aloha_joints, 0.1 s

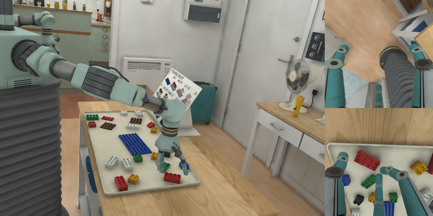R joints 39 94 -64 77 -103 79 17, 289 -690 52, 0 0 -100, -54 84 0, 55, tips 0 -84 146, 10 6 147, -10 6 147. L joints 105 72 -94 109 -124 122 -49, 417 407 230, 0 0 -100, 70 -71 0, 142, tips 0 82 147, 71 -41 147, -71 -41 147. Torso joints 362. Base. Camera -472 -1247 648, 73 58 -35, 65 -75 12
[1.833, 1.249, -1.633, 1.904, -2.161, 2.126, -0.857, 1.00, 0.000, 0.082, 0.147, 0.071, -0.041, 0.147, -0.071, -0.041, 0.147, 0.680, 1.644, -1.111, 1.348, -1.796, 1.378, 0.289, 0.39, 0.000, -0.084, 0.146, 0.010, 0.006, 0.147, -0.010, 0.006, 0.147, 0.362, 0.000, 0.000, 0.000]

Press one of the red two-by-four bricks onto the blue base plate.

[1.833, 1.248, -1.633, 1.904, -2.161, 2.126, -0.857, 1.00, 0.000, 0.082, 0.147, 0.071, -0.041, 0.147, -0.071, -0.041, 0.147, 0.662, 1.625, -1.137, 1.336, -1.772, 1.324, 0.306, 0.39, 0.000, -0.084, 0.146, 0.010, 0.006, 0.147, -0.010, 0.006, 0.147, 0.362, 0.000, 0.000, 0.000]
